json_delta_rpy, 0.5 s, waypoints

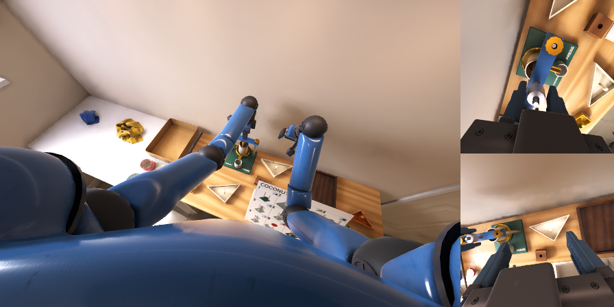R 553 -208 367, 42 0 -91, -22 -97 -11, 94. L 639 7 250, 0 0 -100, -100 5 0, 36. Base. Camera 96 10 962, 49 8 -87, 15 -99 0

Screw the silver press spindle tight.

{"right": {"position": {"x": -0.1, "y": 0.1, "z": 0.0}}, "left": {"position": {"x": 0.5, "y": -0.2, "z": 0.2}, "rotation": {"roll": 0.0, "pitch": 0.0, "yaw": 62.8}}}
